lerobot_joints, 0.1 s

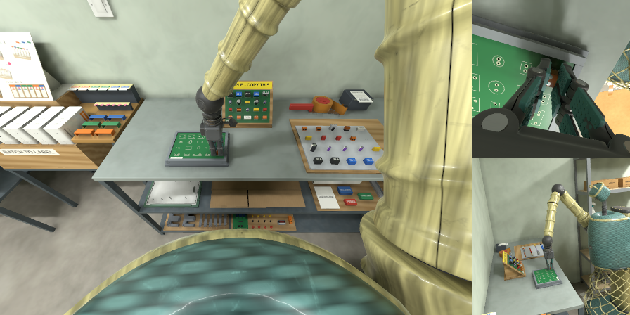R joints 144 -2 31 116 -29 -36 146, 602 38 54, 0 -1 -100, -100 8 0, 13. Torso joints 509. Base. Camera 128 -6 554, 65 -5 -76, -7 -100 0
{"j1.pos": 144.2, "j2.pos": -2.0, "j3.pos": 31.1, "j4.pos": 115.8, "j5.pos": -29.3, "j6.pos": -35.7, "j7.pos": 146.3, "grip.pos": 12, "t1.pos": 509.2, "forward.pos": 0.0, "left.pos": 0.0, "turn_left.pos": 0.0}

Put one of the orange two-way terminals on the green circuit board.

{"j1.pos": 143.9, "j2.pos": -2.2, "j3.pos": 30.9, "j4.pos": 115.9, "j5.pos": -29.4, "j6.pos": -35.3, "j7.pos": 146.2, "grip.pos": 21, "t1.pos": 509.3, "forward.pos": 0.0, "left.pos": 0.0, "turn_left.pos": 0.0}
